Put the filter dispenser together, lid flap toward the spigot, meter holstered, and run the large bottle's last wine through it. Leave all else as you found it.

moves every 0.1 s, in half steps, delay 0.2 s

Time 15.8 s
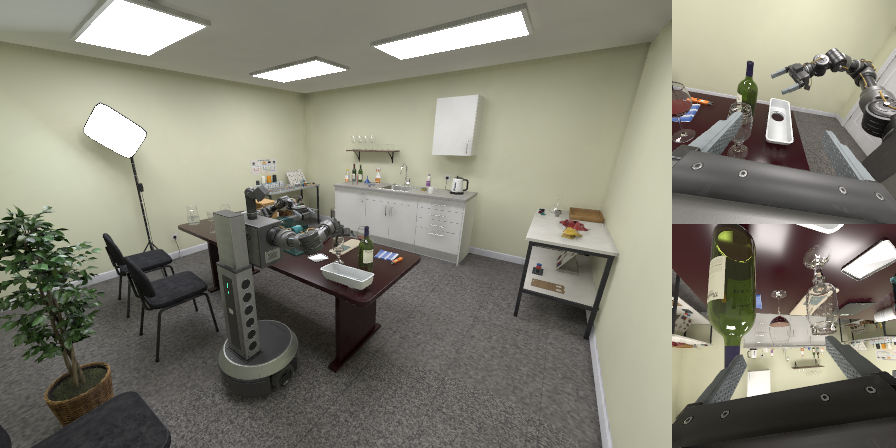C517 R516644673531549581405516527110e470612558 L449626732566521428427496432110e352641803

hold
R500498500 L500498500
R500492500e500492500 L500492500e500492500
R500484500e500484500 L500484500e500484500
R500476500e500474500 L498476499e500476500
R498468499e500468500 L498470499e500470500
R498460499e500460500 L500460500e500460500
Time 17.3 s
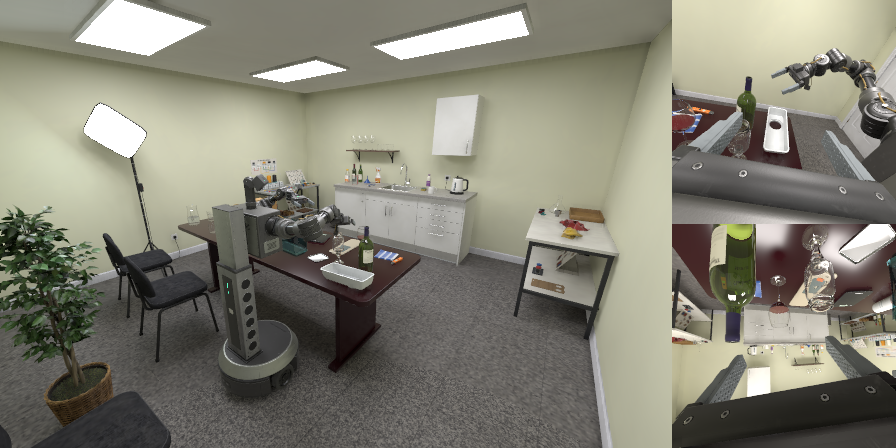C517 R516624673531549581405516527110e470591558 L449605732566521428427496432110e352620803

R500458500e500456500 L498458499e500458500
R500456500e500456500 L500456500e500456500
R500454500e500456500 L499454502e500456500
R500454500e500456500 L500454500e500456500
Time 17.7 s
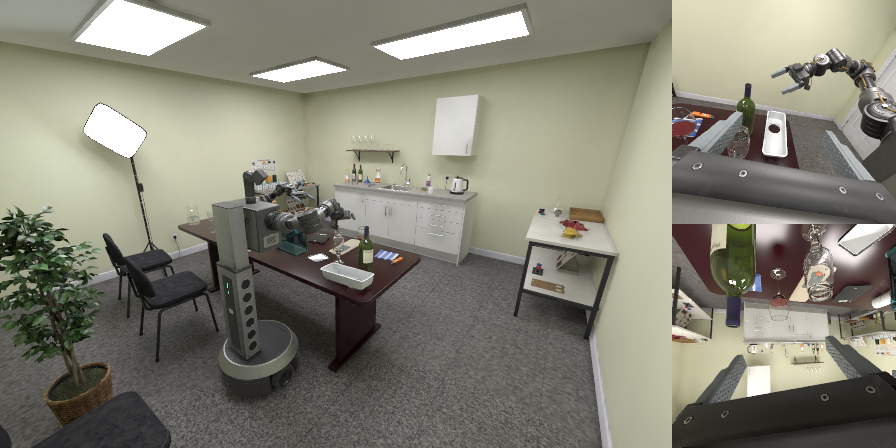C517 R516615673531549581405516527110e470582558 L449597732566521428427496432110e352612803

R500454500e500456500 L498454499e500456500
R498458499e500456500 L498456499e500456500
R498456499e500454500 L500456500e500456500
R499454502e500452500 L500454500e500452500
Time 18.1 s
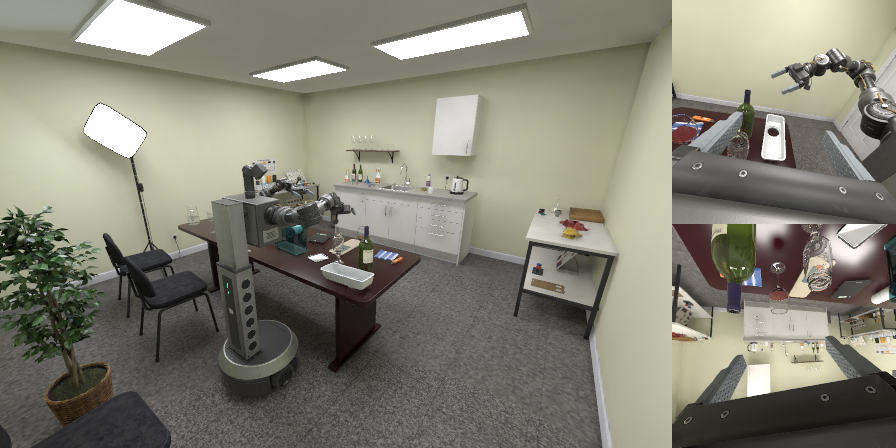C517 R516606672531549581405516527110e470574558 L449588732566521428427496432110e353603803

R499452502e502454501 L500454500e500454500
R500454500e500454500 L499454502e500454500
R500452500e500454500 L500454500e500454500
R500454500e500454500 L500454500e500454500
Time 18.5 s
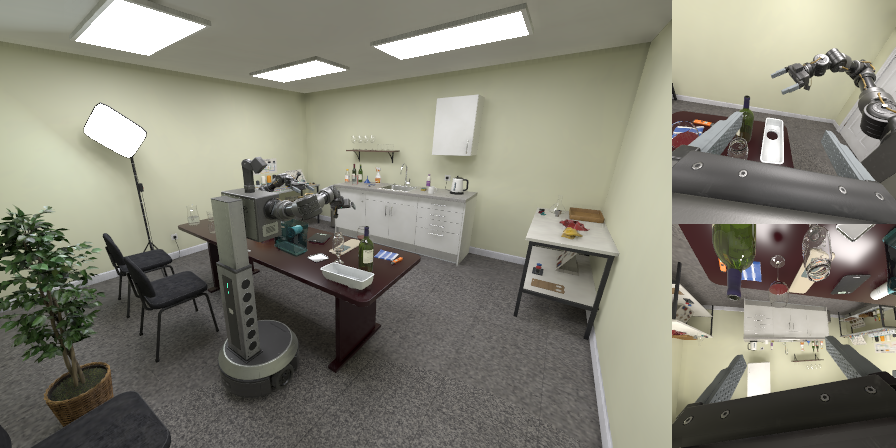C517 R516597673531549581405516527110e470565558 L449579732566521428427496432110e353594803

R500454500e500456500 L500454500e500454500
R500458500e500458500 L500458500e500458500
R500458500e500458500 L500458500e500458500
R500456500e500456500 L498456499e500456500
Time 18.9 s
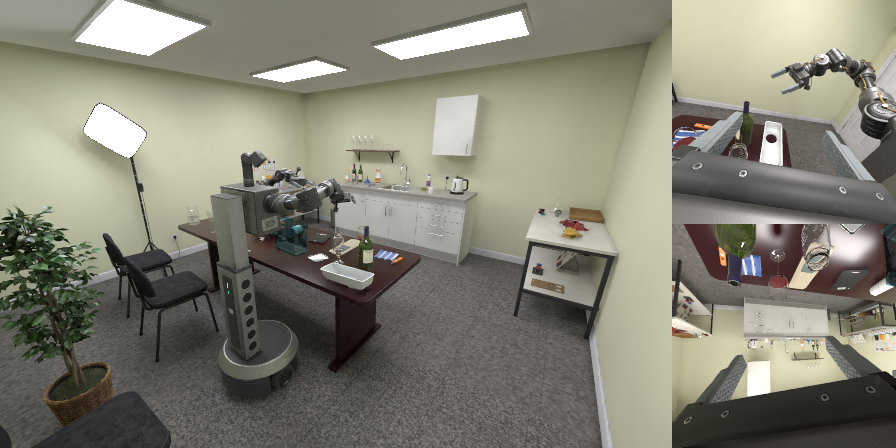C517 R516590673531549581405516527110e470558558 L449571732566521428427496432110e353587803

R498454499e500454500 L498454499e500454500
R498454499e500454500 L498454499e500454500
R498452499e500452500 L499452502e500452500
R499452502e500450500 L499452502e500452500
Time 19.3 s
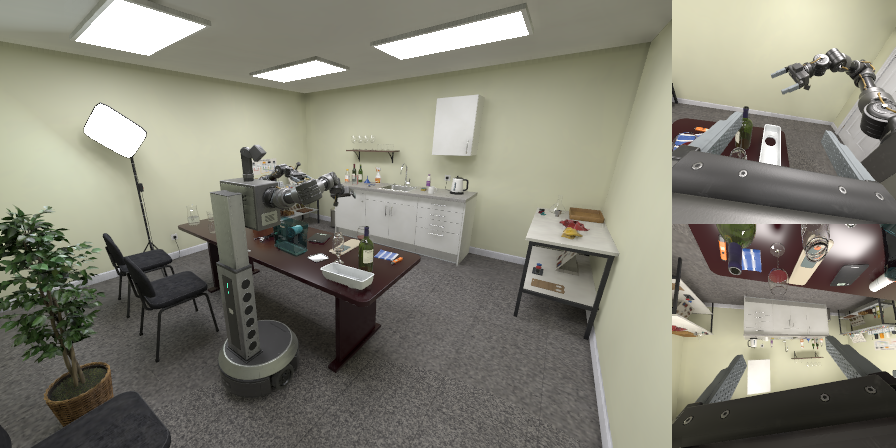C517 R516581673531549581405516527110e470550558 L449563732566521428427496432110e353579803

R499450502e500452500 L499452502e500452500
R500454500e500456500 L500454500e500454500
R500454500e500456500 L500454500e500454500
R500456500e500454500 L500454500e500454500
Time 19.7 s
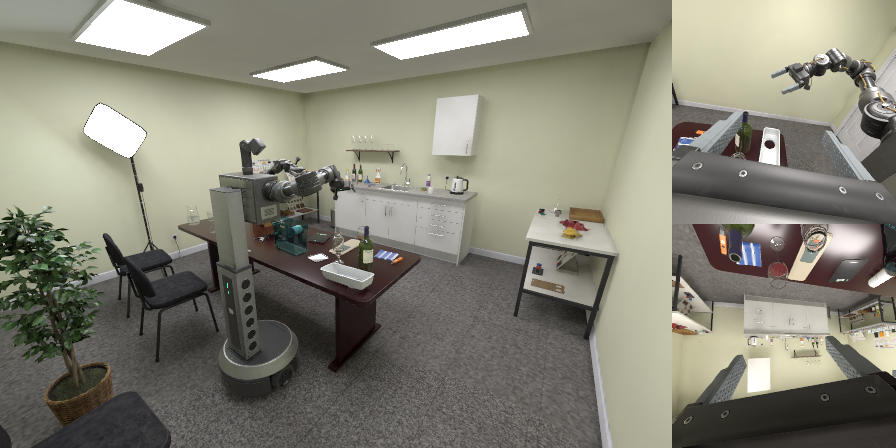C517 R516571673531549581405516527110e470538558 L449553732566521428427496432110e352567803

R500456500e500454500 L500456500e500456500
R500460500e500456500 L500460500e500458500
R500464500e501460498 L500466500e498464499
R500472500e501466498 L498474499e497470501
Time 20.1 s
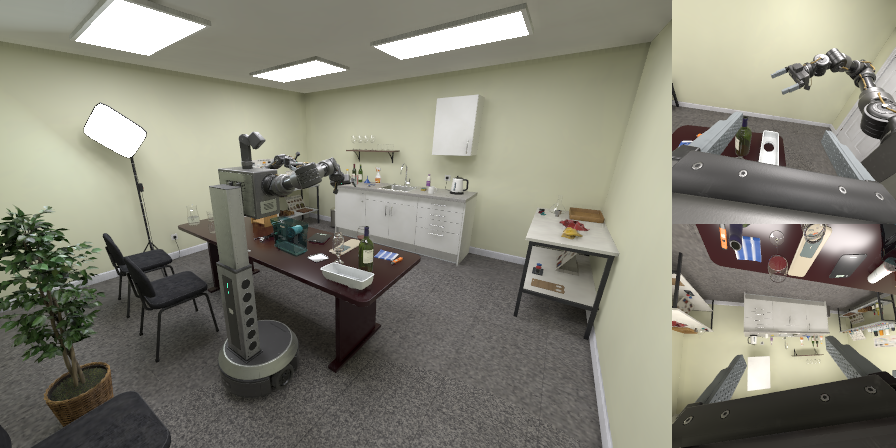C517 R516563673531549581405516527110e470532558 L449545732566521428427496432110e352561803

R497482501e502478501 L498482499
R497492501 L500490500
hold
hold
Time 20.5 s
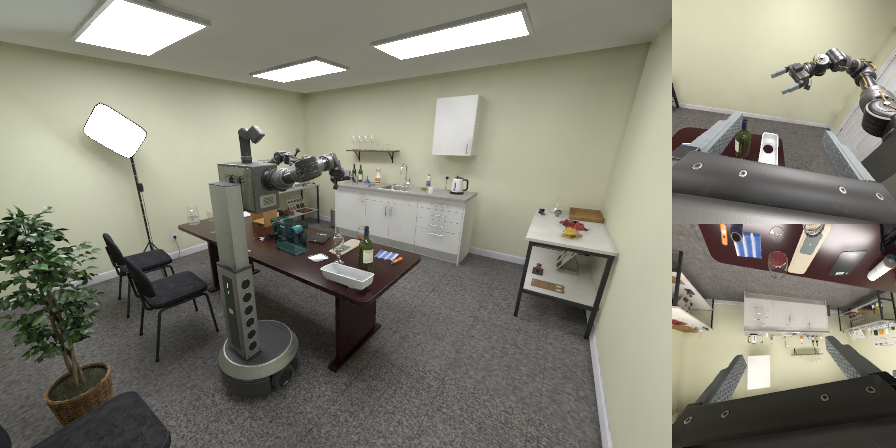C517 R516558672531549581405516527110e470525558 L449540732566521428427496432110e352555803

hold
R500498500
hold
R504504500500502504500 L491504509502496501500
R521520502501510516500 L474520534506484505500
R538538504500516527500 L454536560510472512500
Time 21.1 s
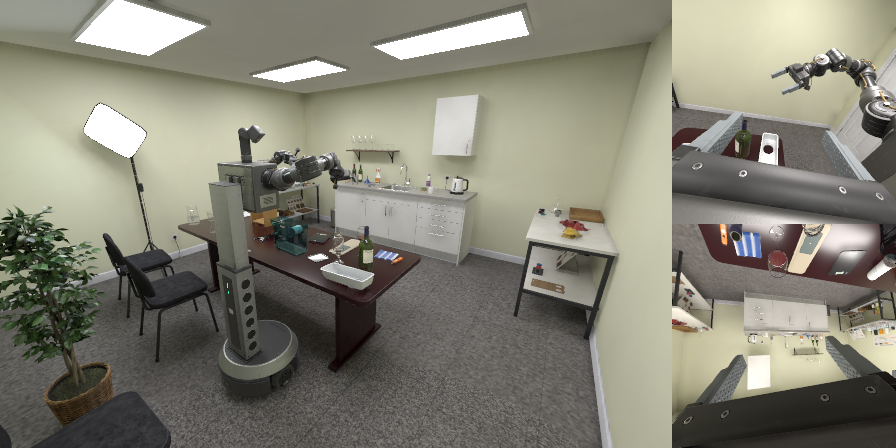C517 R516557673531549581405516527110e470525558 L449539732566521428427496432110e352554803

R546548505499520533500 L443544577511464514500
R546552507499522533500 L440546579511464514500
R545554505499522533500 L440546579511464514500
R544558502499522533500 L439546577510464516500
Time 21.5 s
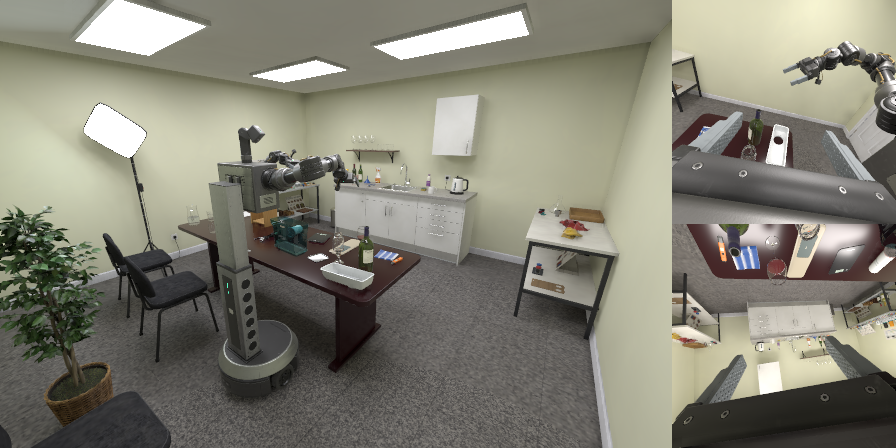C517 R523565673530555578407499536110e477526562 L441546743576530443441496419110e336554808

R541562498498522535500 L442546576510464516500
R538564499496524534481 L440546575509464518500
R534566499497524532500 L439546577507464517500
R531568500497524532460 L438544579506464519500
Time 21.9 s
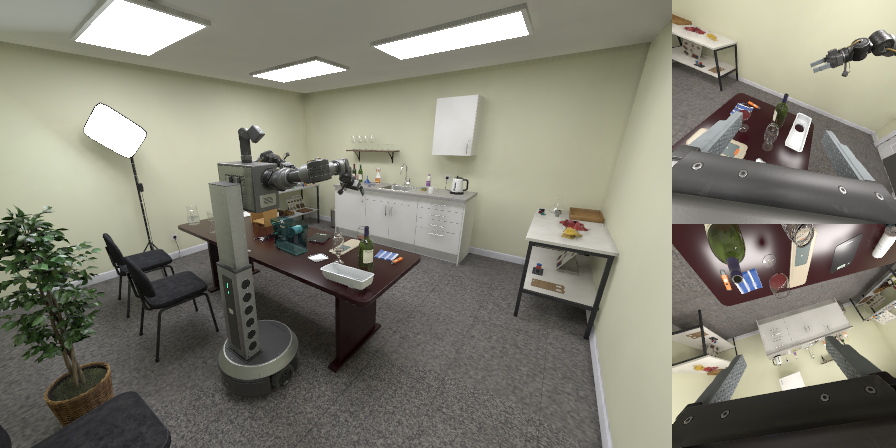C517 R531576674528562573416479550110e485530567 L429555758584541465462497407110e320552810

R528570498495524531500 L438546579504464518500
R525572495495524531500 L437544576504464520500
R523574494494526530500 L437546576504464520500
R521576490494526530500 L437544576502464519500
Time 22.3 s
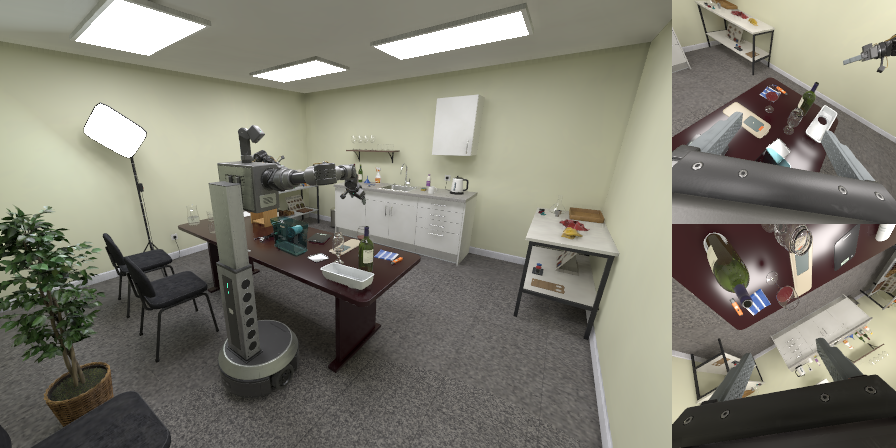C517 R537590674525569568431463563072e491535573 L417564774584552487486497401110e307549809

R518576491494526530500 L435546575500464518500
R514578489494526530500 L434546574499464520500e455484491
R512578490493526528500 L433546576499462520500e460482491
R509582487492526529500 L433544576497462519500e459472488
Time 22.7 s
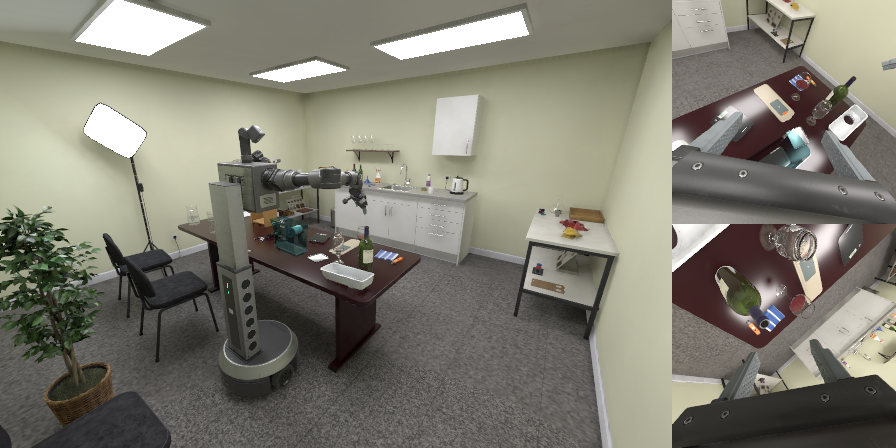C517 R541603672521576562449454573070e495539576 L406571786579561505508497400110e300548808

R506584483492528529500 L434544574495462518500e457470487
R503580481490528529500 L434542574495464518500e466472487
R496584480489528526500 L432546573493464519500e468476488
R495582479489526526500 L430544572493464519500e471480490
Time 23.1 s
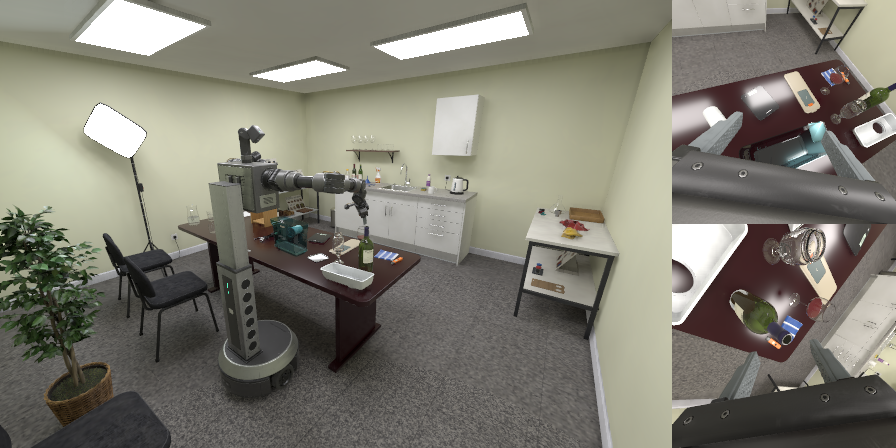C517 R543618670515582555473450582070e499546581 L393580801568571522533498405110e291543806

R491584478489528526500 L430544572492464516500e477478488
R488582476488528528500 L431544570492464516500e480480490
R484584474487528527500 L431544570490462515500e484484492
R482584473487528525500 L431542570488462514500e492484494
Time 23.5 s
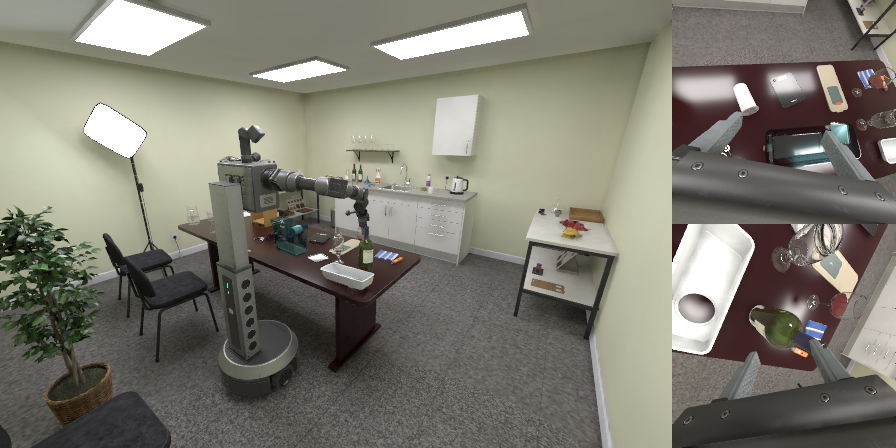C517 R542635666509588547497453588070e502552585 L380589815552579532554499416110e285540804

R480584470486528524500 L432544569487464513500e496490496
R476582468486528524500 L432544569487464513500
R471580468486528524500 L435542563487466512500e498500499
R468578466484530523500 L437540562487466512500e502496501
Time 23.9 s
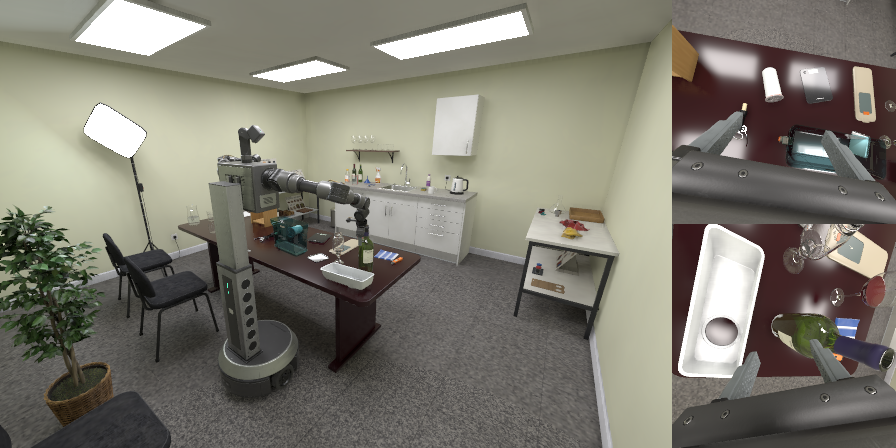C517 R539651660501592538522463590070e504560590 L367598829536586537573499432110e282537802

R464578464484530523500 L439538559488468510500e504498502
R461576462482528522500 L450530551489472508500e507502504
R461574462483526521500 L470520529
R459570461484526519500
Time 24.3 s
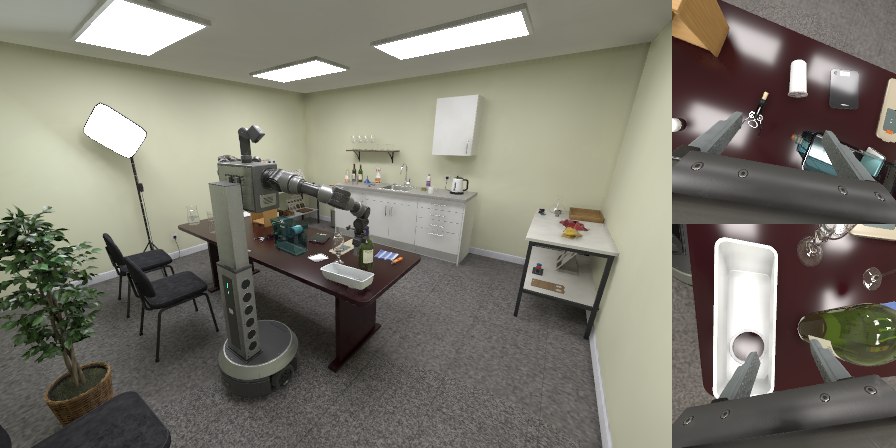C517 R532669653491596528547479586070e504569594 L353606842519592535588499453110e282537802

R458568459484526519500 L498500499
R463558463485522517500
R475536478490514511500
hold
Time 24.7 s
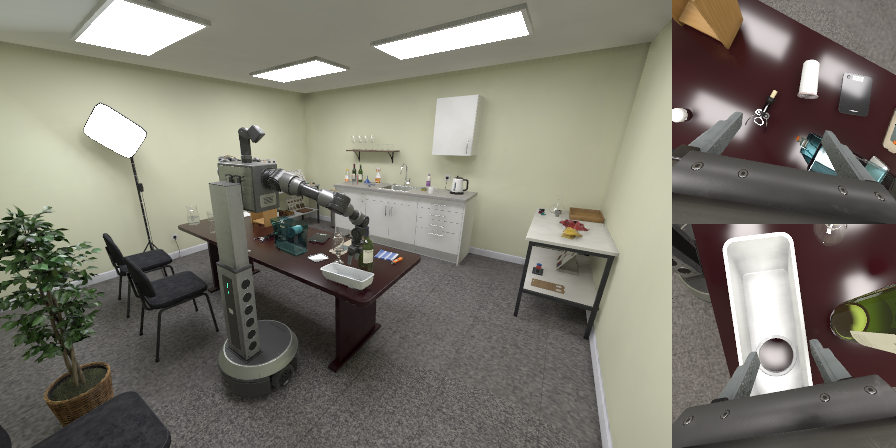C517 R524682645483597520563496577070e504576597 L351608845517593534590500457110e283537802

hold
hold
hold
hold
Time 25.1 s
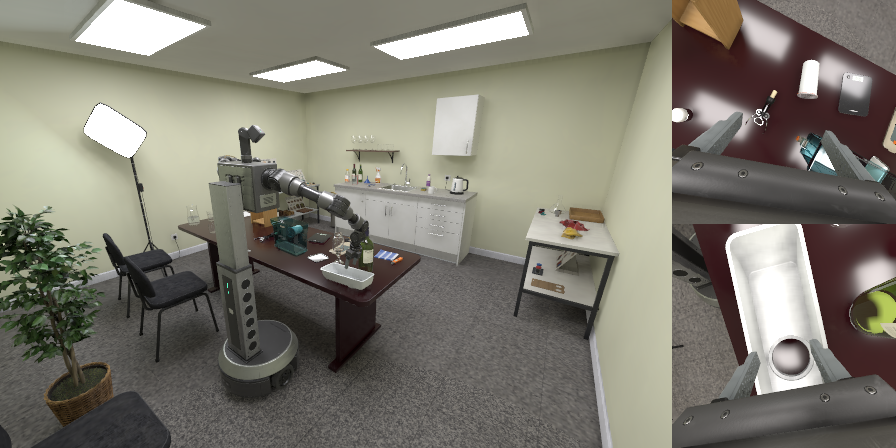C517 R522685644480596518566500575070e503577598 L351608845517593534590500457110e283537802

hold
hold
hold
R496524504 L500500500
R491550509
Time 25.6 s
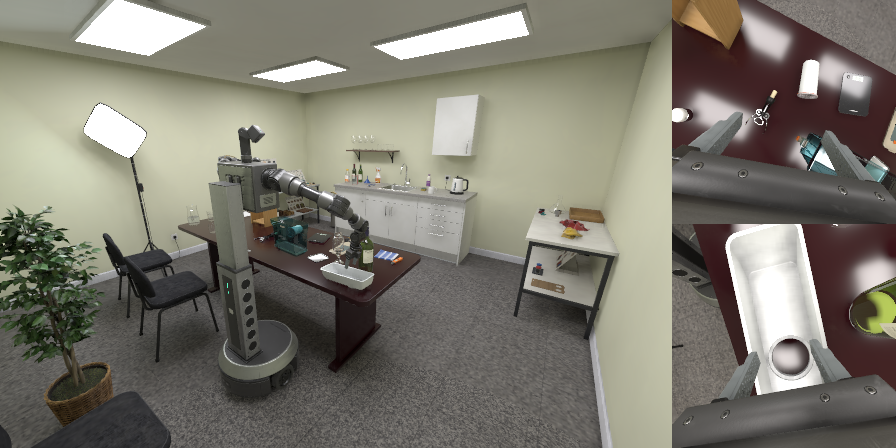C517 R522685644481597518566500575070e503577598 L351608845517593534590500456110e283537802

R486568511
R487564512498500499500
R487560512
R488554510
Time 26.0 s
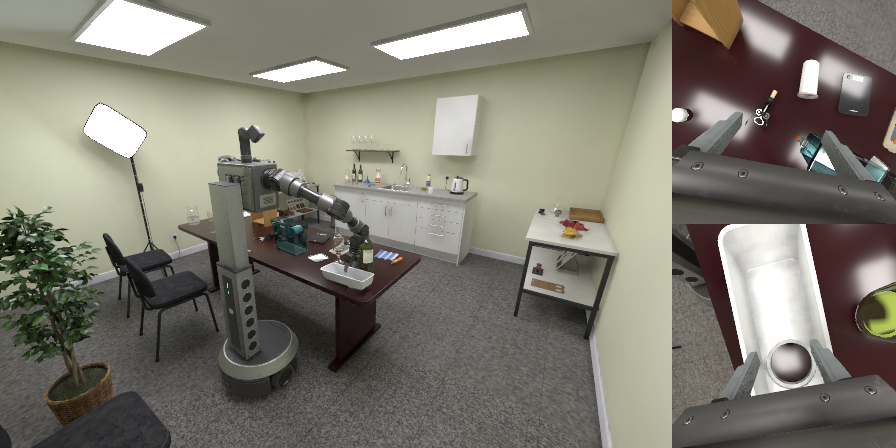C517 R520693645480596518566500575070e503583601 L351608845517593534590500456110e283537802

R489548508
R492540507500500500525
R496524504
R499510502
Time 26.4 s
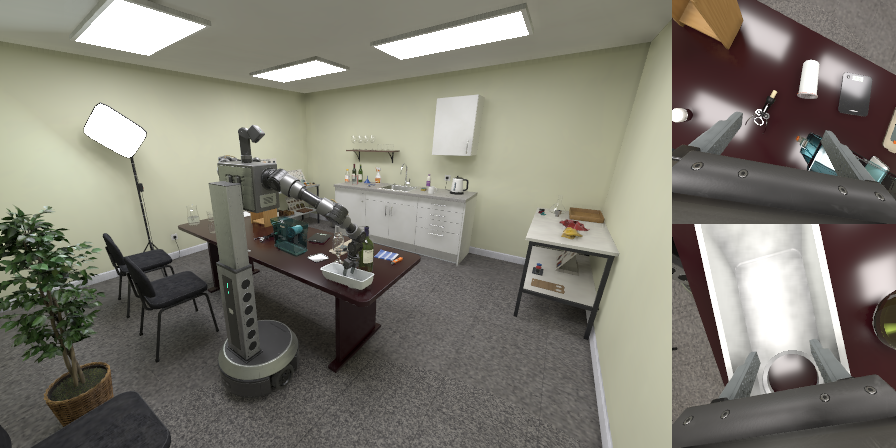C517 R518705647481597517566500575070e500593607 L351608845517593534590500456110e283537802

hold
hold
hold
R499474502
R494448504
